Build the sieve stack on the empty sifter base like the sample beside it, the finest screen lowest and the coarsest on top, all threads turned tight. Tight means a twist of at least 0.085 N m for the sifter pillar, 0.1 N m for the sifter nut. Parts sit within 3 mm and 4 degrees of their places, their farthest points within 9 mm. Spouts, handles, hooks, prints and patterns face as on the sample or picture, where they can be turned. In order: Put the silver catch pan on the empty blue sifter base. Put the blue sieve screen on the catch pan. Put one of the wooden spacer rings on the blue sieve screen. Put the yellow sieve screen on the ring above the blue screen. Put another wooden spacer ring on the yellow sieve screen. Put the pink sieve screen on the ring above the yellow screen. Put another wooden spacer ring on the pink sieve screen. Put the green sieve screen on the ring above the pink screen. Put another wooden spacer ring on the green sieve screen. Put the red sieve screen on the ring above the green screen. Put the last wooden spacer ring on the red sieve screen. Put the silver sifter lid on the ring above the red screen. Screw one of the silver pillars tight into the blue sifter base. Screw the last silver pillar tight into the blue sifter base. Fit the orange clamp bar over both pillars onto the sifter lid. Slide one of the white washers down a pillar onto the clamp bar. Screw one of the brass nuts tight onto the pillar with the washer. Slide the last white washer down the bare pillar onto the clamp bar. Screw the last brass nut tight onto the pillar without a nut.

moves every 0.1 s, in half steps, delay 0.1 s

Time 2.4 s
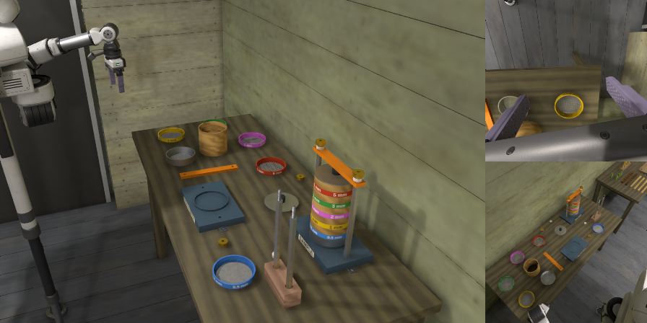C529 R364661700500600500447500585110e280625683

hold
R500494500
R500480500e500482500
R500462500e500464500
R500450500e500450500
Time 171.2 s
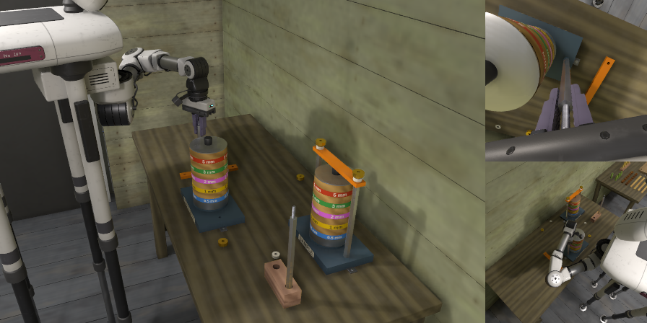C529 R462667600500600499420501560016e398621663

R500500500500518498500
hold
R500500500
hold
R500500500500502498513
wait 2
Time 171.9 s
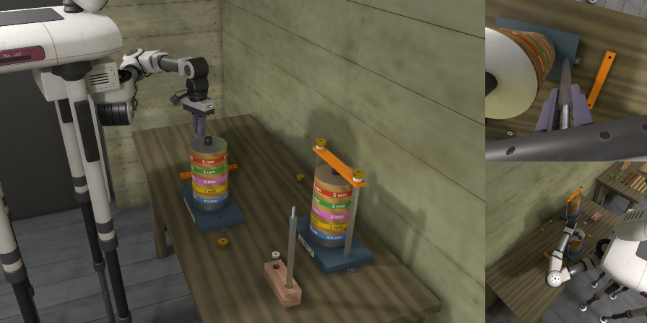C529 R462667600500600499427501568017e398622663

hold
hold
hold
R500496500
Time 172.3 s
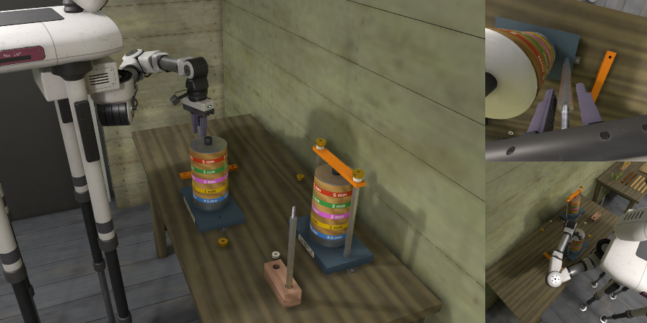C529 R462667600500600499428501569030e398622663

R500484500
R500468500
R500454500
R500446500e496450491
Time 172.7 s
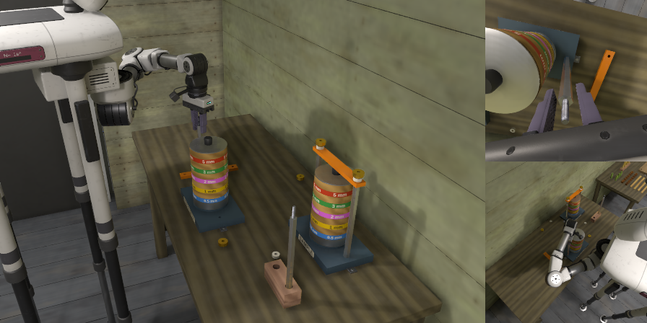C529 R462663600501600499428501569030e398621663

R500442500e485432487
R500440498e490434484
R506438488500496500500
R514440472500490500506
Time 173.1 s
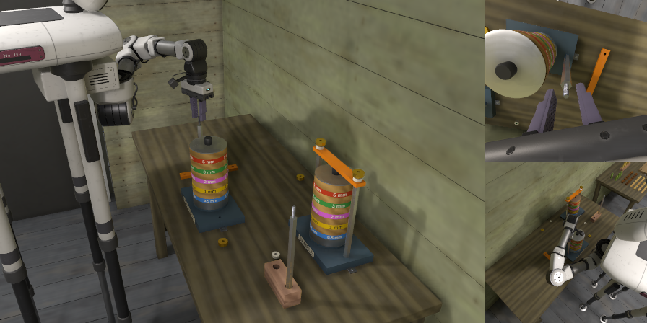C529 R462651600501600499427501569030e396610661

R532460441500480500500
R546482413500470500500
R554498397500464502500e625454465
R556500395500460500500e643486463
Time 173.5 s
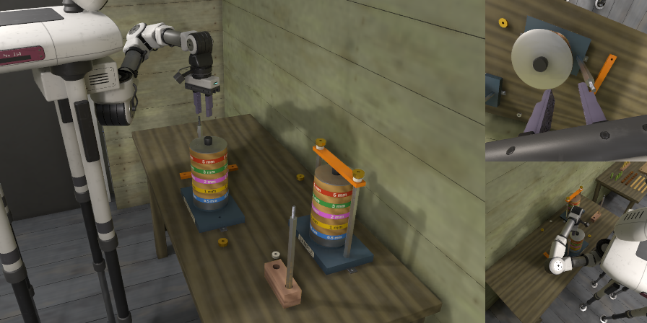C529 R469644587501600500418501557036e408597657

R555502393498460500500e648504455
R556502395498460499500e635500444
R555502393498462499500e629506435
R555500393500462498500e624512426
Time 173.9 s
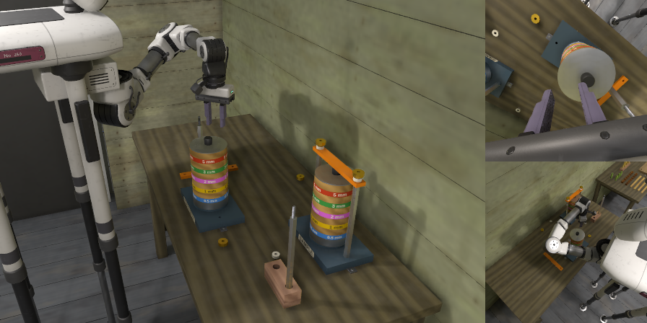C529 R480644566500600499405500532036e436595647

R555502393500462500500e614510418
R556502395498462500500e603512412
R556500395498462499500e590510409
R556500395500462498500e576500404
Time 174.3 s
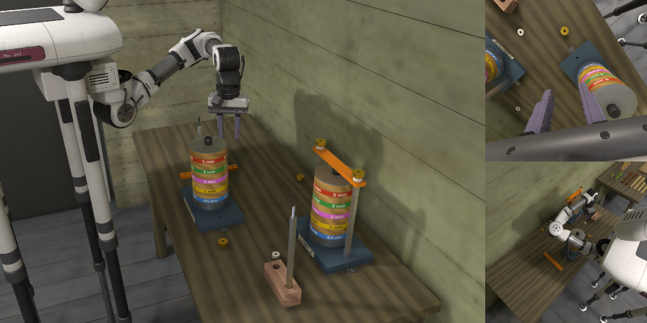C529 R491644545500600499400500506036e459597631

R556502395500462498500e563490399
R556500395500462500500e562508397
R556500395498462500500e558516396
R558502394498460500500e547510393
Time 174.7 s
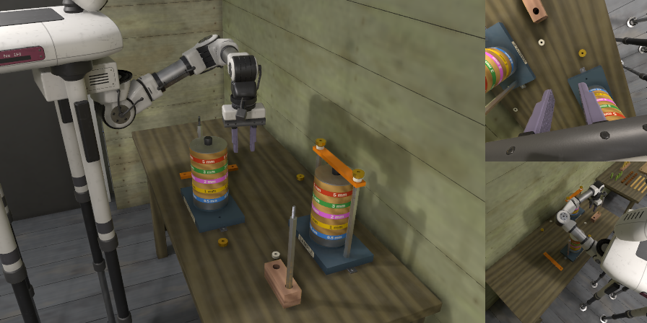C529 R502644523500600500402500480036e474597611

R558502394500460498500
R556502395500462498500
R556500395498462499500
R558502394498462499500
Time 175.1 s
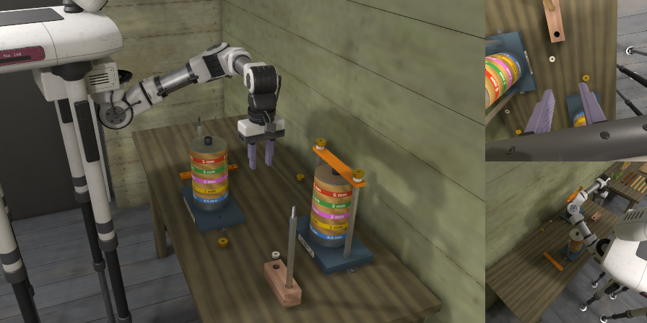C529 R514645502500600500411500454036e482597588

R559502394500462498500
R558502396500462500500
R555502401500464500500
R551506410498466499500
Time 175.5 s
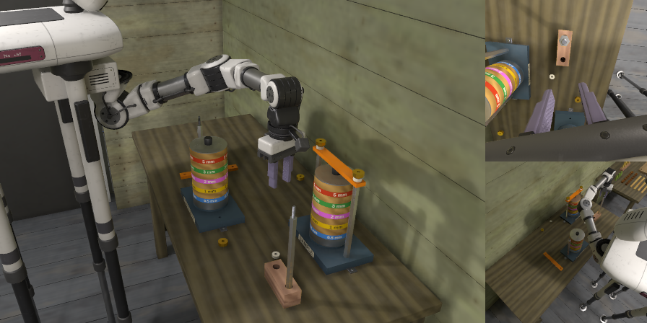C529 R525645481499600500426500432036e483599563

R536518436500476498500
R523528466500486498500
R512522491
hold
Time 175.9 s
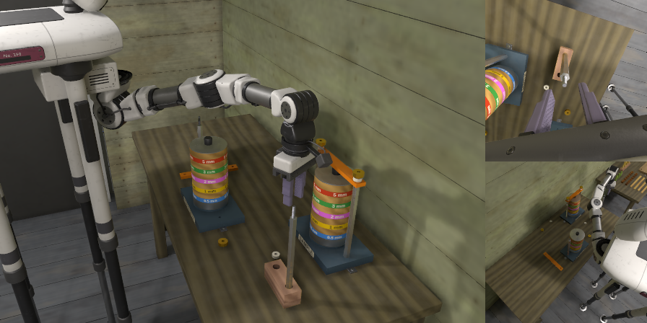C529 R531648469500600500437500422036e480604542

hold
hold
R502514500
R502528500
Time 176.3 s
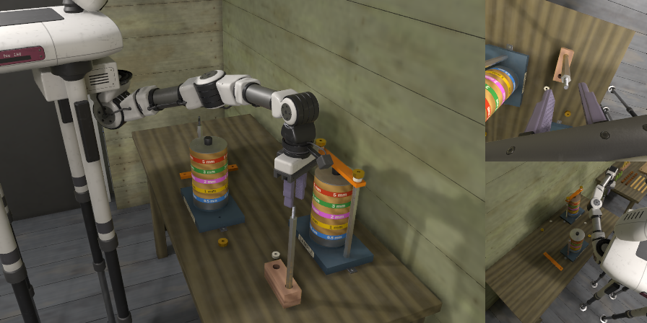C529 R532649470500600500437500422036e480605543

R502542500500498500500
R500546500
R500546500
R500542500
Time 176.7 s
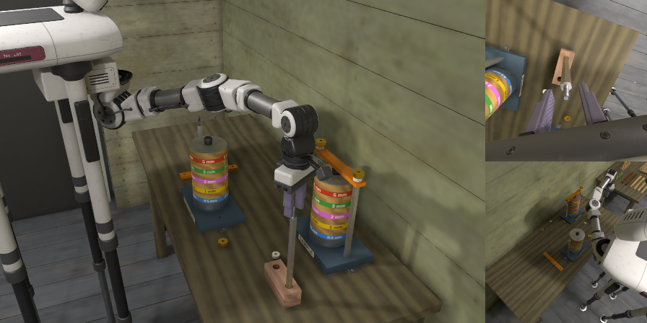C529 R532657469501600500438500422036e482608544

R502538500
R500536500
R500536500
R500530500
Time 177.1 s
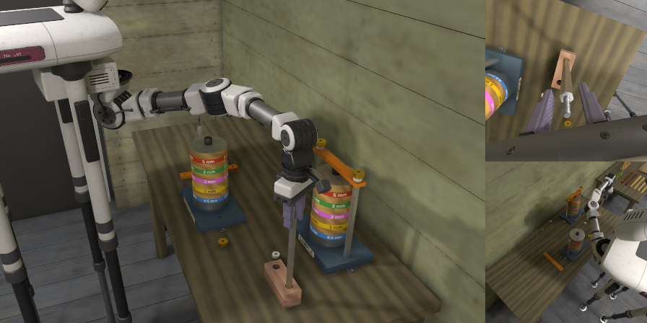C529 R532665470500600500438500422036e483611545

R500518500
hold
hold
R500500500500500500464
hold
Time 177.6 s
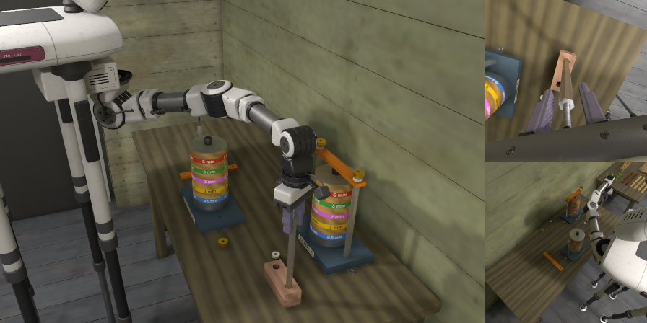C529 R532668470501600500438500422036e484613546

hold
hold
hold
hold
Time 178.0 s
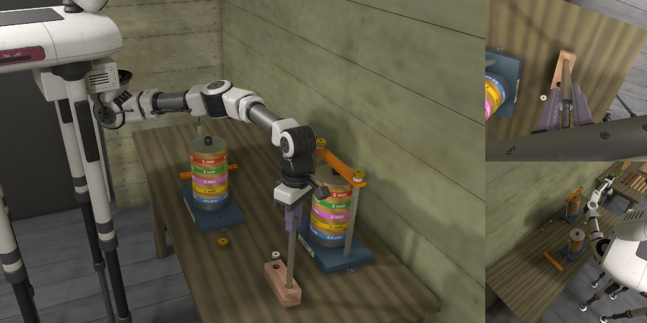C529 R532668470501600500438500422016e484613546

R500498500
R500488500
R500476500
R500462500
R500454500
R500450500
